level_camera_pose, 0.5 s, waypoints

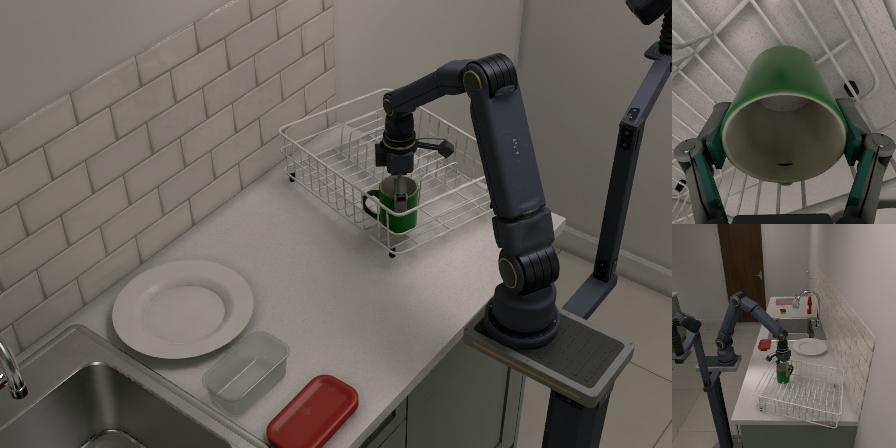R 94 1290 1629, 1 100 0, 3 0 -100, 77. Camera 1394, -2 64 77, 100 3 0
R524822657501600500503500400077

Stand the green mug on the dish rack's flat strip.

R523826657500600500503500400096
